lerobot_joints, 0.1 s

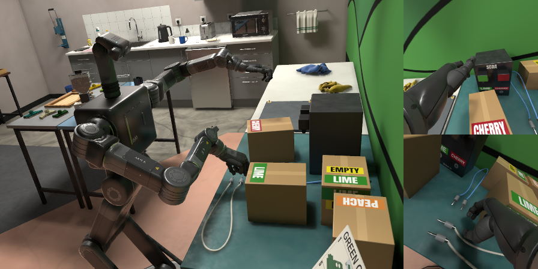R joints 63 5 -86 98 26 -82 89, 420 140 87, 1 20 -98, 99 11 3, 33, tips 15 23 124, 24 70 125, 6 71 125, -10 40 66, -21 39 59. L joints 83 94 -67 109 77 -46 51, 475 462 360, 44 -31 -84, -87 -39 -31, 0, tips 64 -96 80, 23 -80 105, 5 -84 111, -13 -79 106, -32 -69 91. Torso joints 370. Base. Camera 764 -1074 857, -34 84 -42, 94 31 -13
{"right_j1.pos": 63.3, "right_j2.pos": 4.8, "right_j3.pos": -85.7, "right_j4.pos": 98.1, "right_j5.pos": 25.7, "right_j6.pos": -81.5, "right_j7.pos": 89.3, "right_grip.pos": 34, "right_thumb_x.pos": 15.0, "right_thumb_y.pos": 22.8, "right_thumb_z.pos": 124.0, "right_index_x.pos": 23.8, "right_index_y.pos": 70.4, "right_index_z.pos": 125.1, "right_middle_x.pos": 6.5, "right_middle_y.pos": 70.8, "right_middle_z.pos": 125.3, "right_ring_x.pos": -10.1, "right_ring_y.pos": 39.9, "right_ring_z.pos": 65.7, "right_little_x.pos": -21.5, "right_little_y.pos": 38.7, "right_little_z.pos": 59.2, "left_j1.pos": 82.6, "left_j2.pos": 93.8, "left_j3.pos": -66.7, "left_j4.pos": 108.9, "left_j5.pos": 77.2, "left_j6.pos": -46.5, "left_j7.pos": 50.8, "left_grip.pos": 0, "left_thumb_x.pos": 64.3, "left_thumb_y.pos": -95.6, "left_thumb_z.pos": 79.7, "left_index_x.pos": 23.0, "left_index_y.pos": -80.5, "left_index_z.pos": 105.1, "left_middle_x.pos": 4.5, "left_middle_y.pos": -84.5, "left_middle_z.pos": 111.2, "left_ring_x.pos": -13.0, "left_ring_y.pos": -78.8, "left_ring_z.pos": 105.9, "left_little_x.pos": -31.6, "left_little_y.pos": -68.5, "left_little_z.pos": 91.4, "t1.pos": 369.9, "forward.pos": 0.0, "left.pos": 0.0, "turn_left.pos": 0.0}

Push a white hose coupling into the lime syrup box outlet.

{"right_j1.pos": 61.3, "right_j2.pos": 3.1, "right_j3.pos": -87.5, "right_j4.pos": 94.1, "right_j5.pos": 23.0, "right_j6.pos": -78.6, "right_j7.pos": 89.8, "right_grip.pos": 34, "right_thumb_x.pos": 15.1, "right_thumb_y.pos": 23.0, "right_thumb_z.pos": 124.3, "right_index_x.pos": 23.8, "right_index_y.pos": 69.9, "right_index_z.pos": 125.6, "right_middle_x.pos": 6.5, "right_middle_y.pos": 71.0, "right_middle_z.pos": 125.4, "right_ring_x.pos": -10.3, "right_ring_y.pos": 39.9, "right_ring_z.pos": 66.6, "right_little_x.pos": -20.9, "right_little_y.pos": 38.7, "right_little_z.pos": 59.8, "left_j1.pos": 79.6, "left_j2.pos": 88.2, "left_j3.pos": -68.7, "left_j4.pos": 104.3, "left_j5.pos": 69.1, "left_j6.pos": -47.7, "left_j7.pos": 48.3, "left_grip.pos": 0, "left_thumb_x.pos": 65.2, "left_thumb_y.pos": -96.0, "left_thumb_z.pos": 78.9, "left_index_x.pos": 23.1, "left_index_y.pos": -80.9, "left_index_z.pos": 105.7, "left_middle_x.pos": 4.5, "left_middle_y.pos": -84.3, "left_middle_z.pos": 111.2, "left_ring_x.pos": -12.9, "left_ring_y.pos": -78.7, "left_ring_z.pos": 105.9, "left_little_x.pos": -31.7, "left_little_y.pos": -68.4, "left_little_z.pos": 91.3, "t1.pos": 369.7, "forward.pos": 0.0, "left.pos": 0.0, "turn_left.pos": 0.0}
